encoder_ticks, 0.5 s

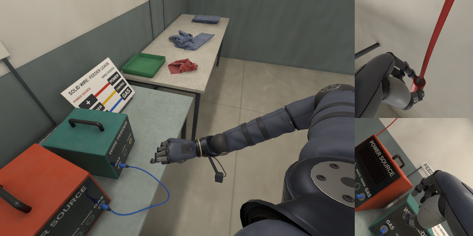R joints 68 72 -117 116 43 31 -7, 408 -144 266, 47 57 -67, 7 73 68, 22, tips 15 21 124, 15 73 126, 6 43 74, -10 40 66, -21 39 59. L joints 128 55 -32 74 30 -59 -120, 346 598 1160, 15 66 74, -97 22 0, 10, tips 18 -30 124, 18 -64 125, 7 -45 63, -10 -43 56, -22 -41 51. Torso joints 880. Base. Head -31 46. Camera 119 -41 793, 60 -36 -72, -52 -85 0
2823,2862,721,3372,2540,2395,1970,22,15,21,124,15,73,126,6,43,74,-10,40,66,-21,39,59,3505,2669,1681,2892,2389,1382,680,10,18,-30,124,18,-64,125,7,-45,63,-10,-43,56,-22,-41,51,880,0,0,2048,1690,2568

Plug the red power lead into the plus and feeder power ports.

2822,2860,722,3371,2542,2394,1968,22,15,21,124,15,73,126,6,44,73,-10,40,66,-21,39,59,3462,2617,1679,2869,2380,1427,730,0,20,-58,113,20,-36,113,7,-44,63,-10,-44,55,-21,-41,51,880,-7,0,2109,1690,2569
